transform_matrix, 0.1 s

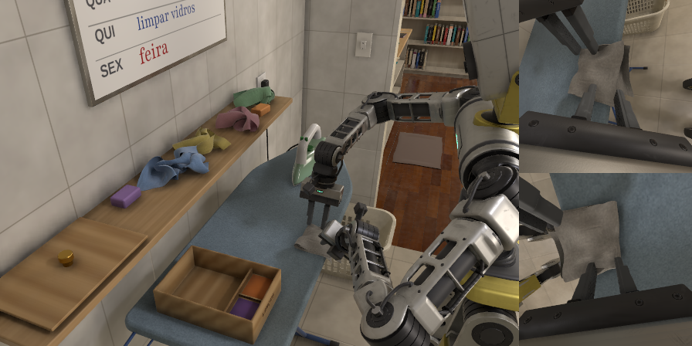R 422 -45 916, 6 16 -98, 100 -6 5, 30. L 364 44 914, 41 -59 -70, -84 6 -54, 30. Base. Camera 236 941 1653, 30 -81 -50, -94 -33 -2
right matrix: 0.051 0.997 0.062 0.422 0.985 -0.061 0.161 -0.045 0.165 0.053 -0.985 0.916; gripper: 0.030
left matrix: -0.362 -0.839 0.406 0.364 -0.805 0.062 -0.590 0.044 0.470 -0.540 -0.698 0.914; gripper: 0.030
base: 0.000 0.000 0.000

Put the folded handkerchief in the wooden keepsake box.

right matrix: 0.051 0.997 0.061 0.421 0.985 -0.061 0.162 -0.045 0.165 0.052 -0.985 0.920
left matrix: -0.364 -0.837 0.408 0.364 -0.801 0.058 -0.596 0.044 0.475 -0.544 -0.692 0.915
